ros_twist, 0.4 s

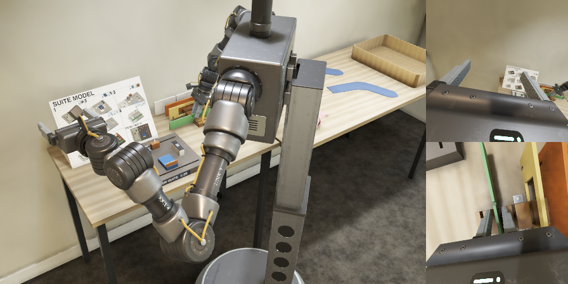R 417 -492 847, 27 31 -91, 75 -66 0, 22. L 465 441 1406, 82 -56 -7, -57 -82 -6, 110. Base. Camera -134 1226 2022, 21 -77 -60, -97 -26 1

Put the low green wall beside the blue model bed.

right_twist: {linear: {x: 0.000, y: 0.000, z: 0.000}, angular: {x: 0.00, y: 0.00, z: 0.00}}
right_gripper: {position: 0.000}
left_twist: {linear: {x: 0.000, y: 0.000, z: 0.000}, angular: {x: 0.00, y: 0.00, z: 0.00}}
left_gripper: {position: 0.110}
cmd_vel: {linear: {x: 0.000, y: 0.000}, angular: {z: 0.000}}
